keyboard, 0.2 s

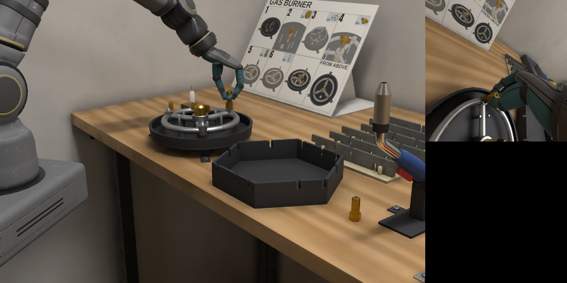R 26 311 1216, -2 100 1, 100 2 -1, 2, tips 13 34 104, 18 53 105, 3 44 104. Base. Camera 1255, -1 33 94, 100 2 0

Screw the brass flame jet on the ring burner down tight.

> w2 e22 x2
